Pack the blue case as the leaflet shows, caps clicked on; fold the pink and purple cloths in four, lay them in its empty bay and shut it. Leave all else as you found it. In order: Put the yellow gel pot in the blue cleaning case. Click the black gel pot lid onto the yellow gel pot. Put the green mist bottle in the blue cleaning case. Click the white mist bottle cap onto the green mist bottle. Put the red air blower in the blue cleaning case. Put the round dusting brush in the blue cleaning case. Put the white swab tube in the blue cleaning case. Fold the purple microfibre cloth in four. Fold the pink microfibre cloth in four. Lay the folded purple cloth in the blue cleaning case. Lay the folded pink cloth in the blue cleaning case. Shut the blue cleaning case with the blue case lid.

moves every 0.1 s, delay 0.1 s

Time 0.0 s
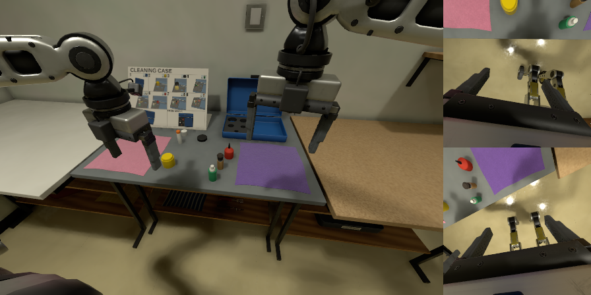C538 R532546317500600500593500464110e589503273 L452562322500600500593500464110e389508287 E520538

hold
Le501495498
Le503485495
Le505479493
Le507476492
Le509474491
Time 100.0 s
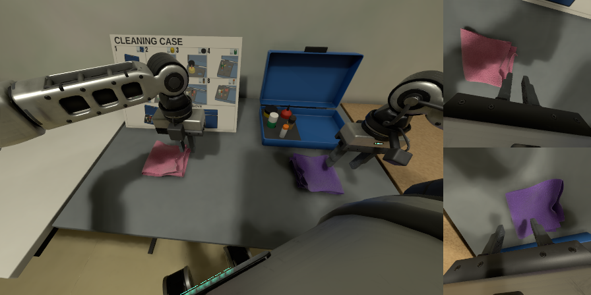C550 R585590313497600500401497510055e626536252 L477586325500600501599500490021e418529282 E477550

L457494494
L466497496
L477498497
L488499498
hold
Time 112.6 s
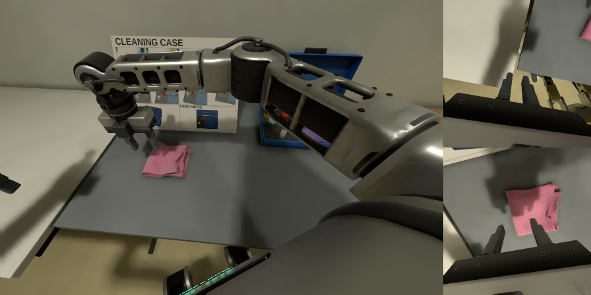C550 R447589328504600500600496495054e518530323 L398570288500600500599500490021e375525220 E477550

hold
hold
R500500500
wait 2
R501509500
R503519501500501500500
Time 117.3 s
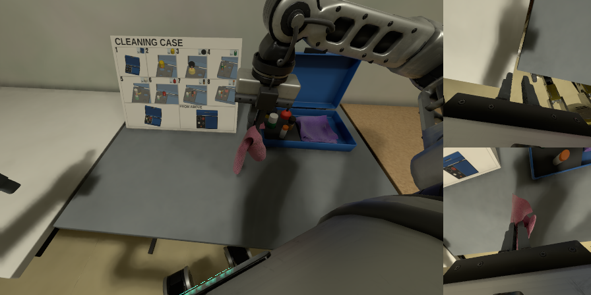C550 R524565323492600501599508490005e599525315 L398570288501600500599499490021e375525220 E477550

R554501497
R553500498500500501500
R553500500
R553500503500500501500e523503448
R552501507500500502500e515505454 Le500497500
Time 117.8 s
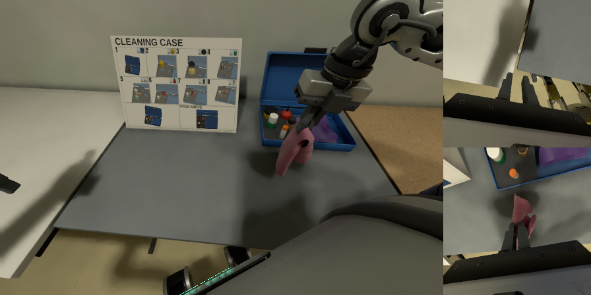C550 R554565322489599501599511490005e621525285 L398570288501600500599499490021e375525220 E477550

R552501511e511504462
R552501514e506502473
R551501517500502496500
R551502521500504492500
R550502525499504489500
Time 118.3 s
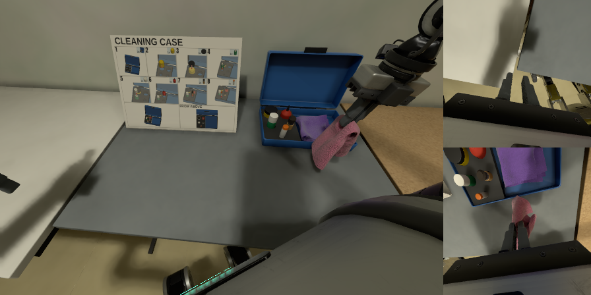C550 R583565328488599501599512489005e626527267 L398570288500600500599500490021e375523220 E477550

R549502528499504488500
R546502531500505488500
R544502533500505489500
R542501536500504489500
R539501536500504489500
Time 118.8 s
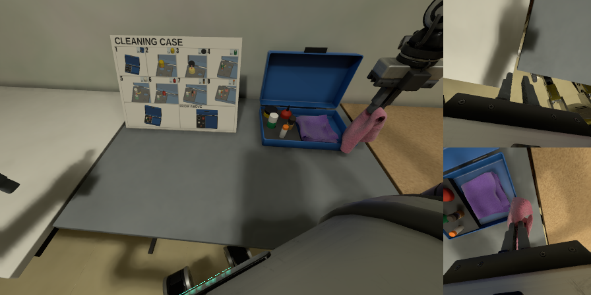C550 R611566343508600499598492480005e625525275 L398570288500600500599500490021e375523220 E477550

R530502529500503491500
R520501520500502494500
R510500511
hold
hold
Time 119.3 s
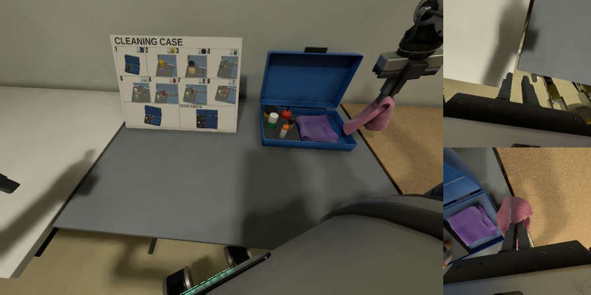C550 R625567355520598497595480476005e621525286 L398570288500600500599500490021e375523220 E477550

hold
hold
hold
hold
hold
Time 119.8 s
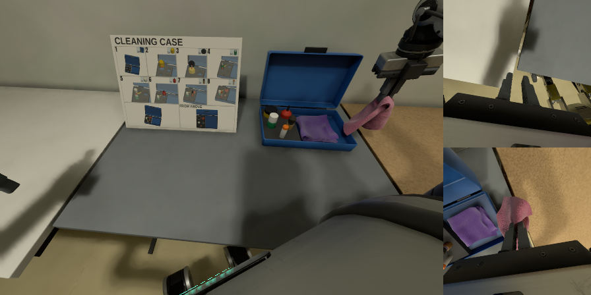C550 R625567356520598498595480476005e621525286 L398570288500600500599500490021e375523220 E477550

hold
R493508501500498500500
R485516502499496500500
R477520502499495499500
R471521502499494498500
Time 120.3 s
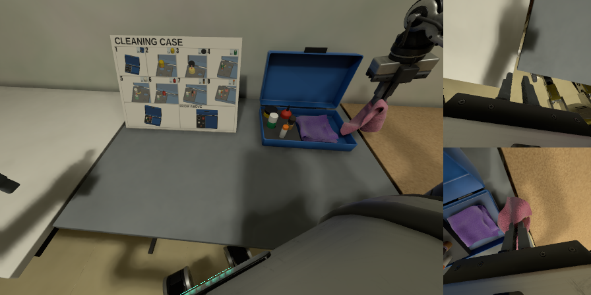C550 R622570356521598498596479479005e621526286 L398570288500600500599500490021e375523220 E477550

R469519502498493497500
R468515503498494497500
R468514503499496499500
R469514502499497502500
R470513503500499503500
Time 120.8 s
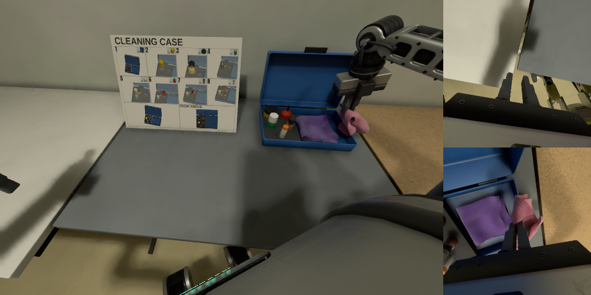C550 R605580358525597498596475489005e618527292 L398570288500600500599500490021e375523220 E477550

R470514503500500504500
R471515502500500507500e496501508
R473515502501500510500e498499504
R476514503502500511500e499501502
R480514502501500510500e500502501
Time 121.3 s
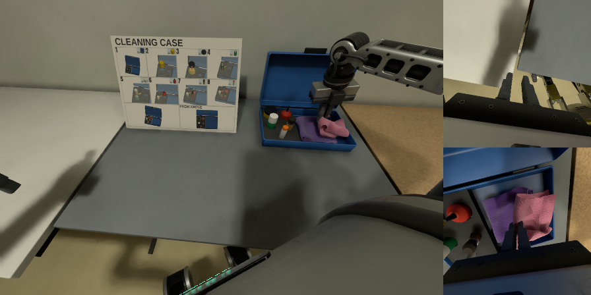C550 R589589359514599498598486490005e615529297 L398570288500600500599500490021e375524220 E477550

R484512501501500509500e500501501
R487509501501500507511
R491506501501500508500
R494503501501500509520
R495499501501500507500
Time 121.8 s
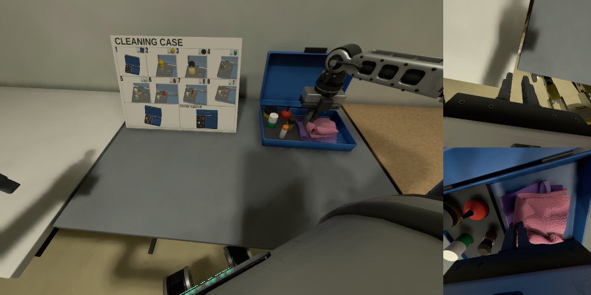C550 R580594360498600500599502490005e615530297 L398570288500600500599500490021e375523220 E477550

R495496500500500505526
R495491500500500502500
R497485500500500498500
R498479500500500496500
R499475500500500495500
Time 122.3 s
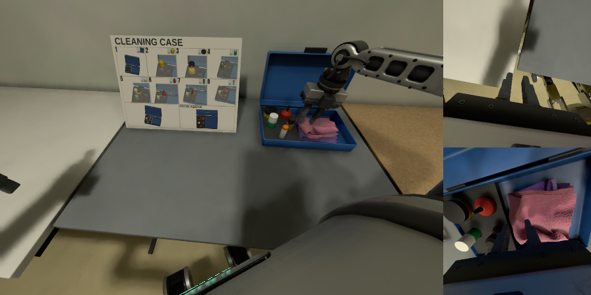C550 R578590360491600501599509490031e616529296 L398570288500600500599500490021e375523220 E477550

R502474498499500496500
R504471496499500498504
R505462496501500499500
R505453498503500500519
R503448505508500499500
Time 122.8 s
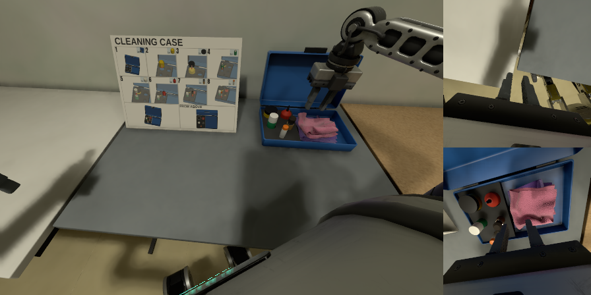C550 R579574359497600501599503490035e616527296 L398570288500600500599500490021e375523220 E477550

R501448513514500497519
R499449518517500497500
R498450523518500497521
R498454531518500497500
R499462538517500497500e487490516
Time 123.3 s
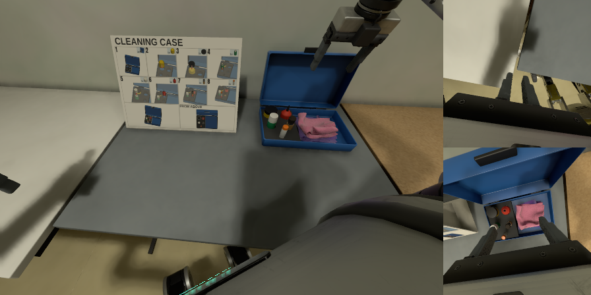C550 R579545367501596527600502491095e615524298 L398570288500600500599500490021e375523220 E477550

R501478545510501498500
R503492548504500499500
R503503540
R502506527
R502504514
